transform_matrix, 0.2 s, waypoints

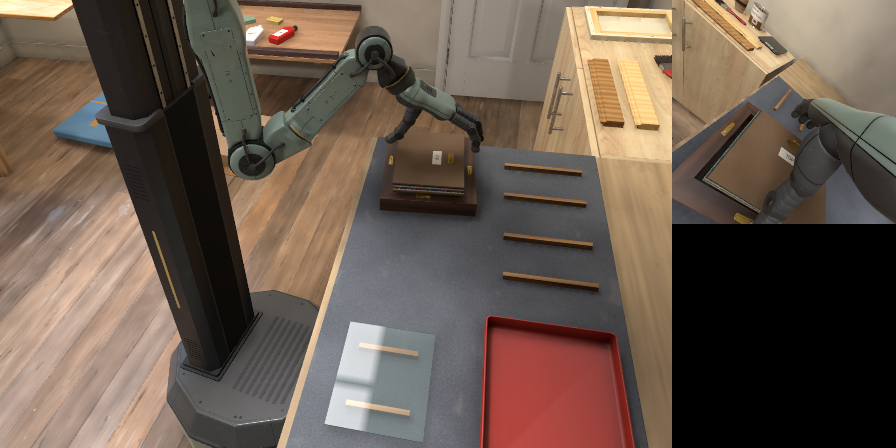R 449 189 98, 3 -1 -100, 96 26 2, 115, tips 19 -35 134, 27 149 132, 6 149 133, -16 148 131. Base. Camera 691 -870 831, -31 68 -67, 92 38 -4
matrix: -0.262 0.965 0.029 0.449 0.965 0.263 -0.011 0.189 -0.019 0.025 -1.000 0.098; gripper: 0.115; thumb: 0.019 -0.035 0.134; index: 0.027 0.149 0.132; middle: 0.006 0.149 0.133; ring: -0.016 0.148 0.131
base: 0.000 0.000 0.000

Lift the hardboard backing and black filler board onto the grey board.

matrix: -0.271 0.962 0.023 0.452 0.962 0.271 -0.030 0.172 -0.035 0.014 -0.999 0.092; thumb: 0.019 -0.035 0.135; index: 0.027 0.146 0.134; middle: 0.006 0.147 0.135; ring: -0.016 0.147 0.131
